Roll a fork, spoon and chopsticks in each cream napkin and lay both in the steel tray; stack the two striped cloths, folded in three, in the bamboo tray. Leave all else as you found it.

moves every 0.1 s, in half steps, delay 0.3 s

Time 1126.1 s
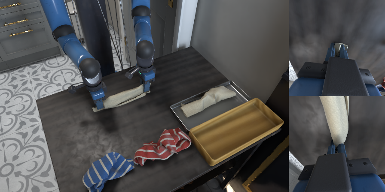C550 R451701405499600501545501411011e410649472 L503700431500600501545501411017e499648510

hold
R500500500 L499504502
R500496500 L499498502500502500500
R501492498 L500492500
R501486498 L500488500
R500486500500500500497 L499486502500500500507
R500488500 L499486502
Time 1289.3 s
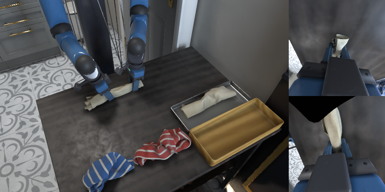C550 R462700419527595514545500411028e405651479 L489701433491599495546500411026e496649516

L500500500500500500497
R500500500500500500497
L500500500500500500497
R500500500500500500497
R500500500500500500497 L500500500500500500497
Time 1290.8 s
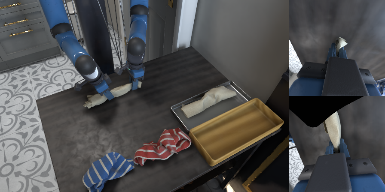C550 R462700419528595514546500411020e405651479 L489701433490599495545500411012e496649516

R500500500500500500500 L500500500500498500497
R500500500500500500497
R500500500500500500500
R500500500500500500497
hold
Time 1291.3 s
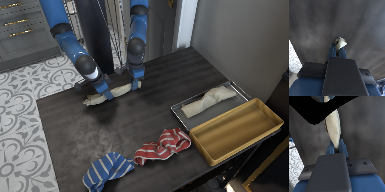C550 R462700419527595514546500411015e405651479 L488701433490599495546500411011e496649516

R500502500500500500497
hold
hold
hold
R500500500500500500497
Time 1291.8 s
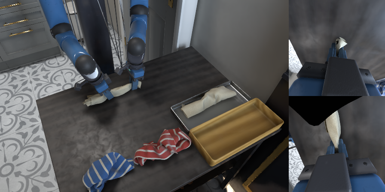C550 R462700419527595514546500411014e405651479 L488701434490599495546500411011e496649516

L501498498
R500496500 L501494498
R500492500500500500497 L500490500
R500490500500500500497 L500488500
R500488500500500500497 L500490500
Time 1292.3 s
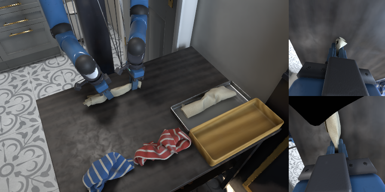C550 R462700419527595514545500411014e405651479 L489700433490599495546500411011e496649516

R500488500500500500497 L500488500
R499488502 L502488501
R499486502 L502488501
R500486500 L500488500
R498488499 L500490500
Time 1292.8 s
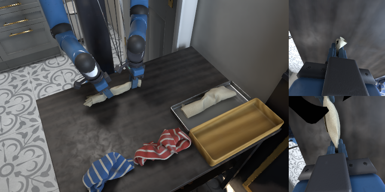C550 R462697419527595514545500411013e405651479 L489697433490599495546500411011e496649515

R498490499 L500492500
R499492502 L500494500
hold
L502498501
hold
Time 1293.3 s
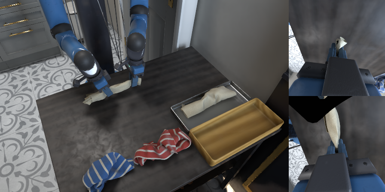C550 R462694419527595514545500411013e405651479 L489695433490599495546500411011e496649515

hold
hold
hold
hold
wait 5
B504500504
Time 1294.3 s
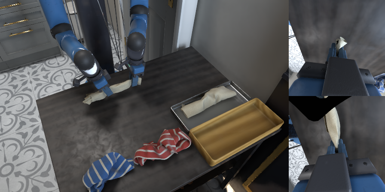C550 R462694419527595514545500411013e405651479 L489694433490599495546500411011e496649515

B512501511
B520502519
B526503525
B531504530
R501500498500498500500 B534505532
R500498500 L500500500 B534505533
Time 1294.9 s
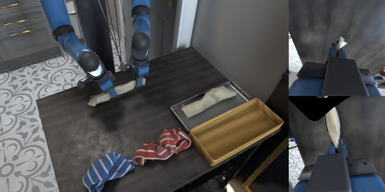C550 R469693416527595515549500413013e409651474 L495694431491599495549500413011e499649513

B531504531
B527503527
B522502522
B516502516
B508501508
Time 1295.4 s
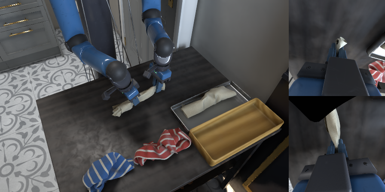C550 R492694406525595518558500419013e427651456 L516695424491599494559500419011e511649506

hold
hold
hold
hold
hold
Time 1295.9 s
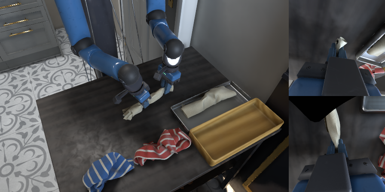C550 R502694402524595519562500422013e435651449 L526695422491599494563500422011e516649503

hold
hold
hold
hold
hold
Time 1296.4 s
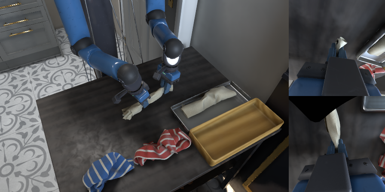C550 R502694402524595519562500422013e435651450 L525695422491599494563500422011e516649503

hold
hold
hold
hold
hold
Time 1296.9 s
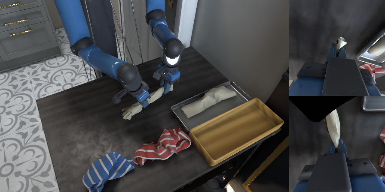C550 R502694402524595519562500422013e435651450 L525694422492599494563500422011e516649503

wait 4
R518486507500502500500 L519488505500502500500
R534474512500504500500 L537476509500504500500
R542470515500504500500 L545472511500504500500
R543472514 L545472511500504500500
R543472514500504500500 L547474509500504500500
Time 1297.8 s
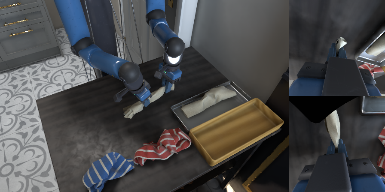C550 R504692403524595519561500421013e435651449 L528693422491599494562500421011e517649503

R544474512 L548476508500504500500
R548480510501504498500 L552480506500506500500
R552484509501504498500 L556484504
R555488505500504500500 L558488501501504498500
R556488504500504500500 L560490499501504498500
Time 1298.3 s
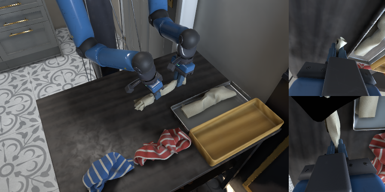C550 R516685407525595517558500419013e441650446 L541686425491599494558501419011e520648502

R557488505500504500500 L561492500498504499500
R557490505500504500497 L560490502498504499500
R557490505501504498500 L558490501500504500500
R556488504501504498500 L560490499500506500500
R557490502500504500500 L560492499
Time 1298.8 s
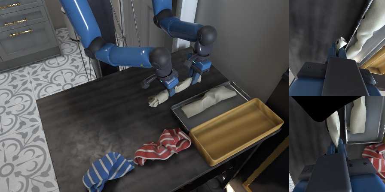C550 R530682408525595516555500416012e451647441 L556683425491599494555500417011e526646497

R555492498500504500500 L558492495501504498500
R553492491500504500500 L557494487501504498500
R551494485500504500500 L555498480498504499500
R548498479498504499500 L551500475498504499500
R546500478500504497500 L550500473500504500500
